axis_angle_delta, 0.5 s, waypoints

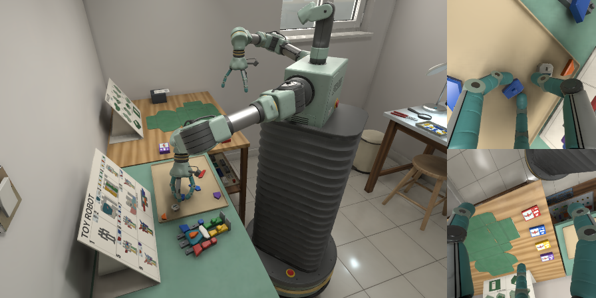R 441 -102 310, 0 0 -100, 0 100 0, 142, tips 0 -82 147, 71 41 147, -71 41 147. L 352 500 23, -19 36 -91, -42 81 41, 33, tips 0 25 147, 21 -11 146, -22 -12 146. Base. Camera -230 1049 748, 47 -70 -54, -83 -55 -1

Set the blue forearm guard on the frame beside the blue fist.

right position: 0.0 0.1 0.0; rotation: -0.87 0.49 0.06 0.1
left position: 0.0 0.1 -0.2; rotation: 0.73 -0.60 -0.34 0.1; gripper: 2.3; thumb: 0.0 -0.7 0.0; index: -0.5 0.1 0.0; middle: 0.5 0.2 0.0
base: 0.0 0.0 0.0
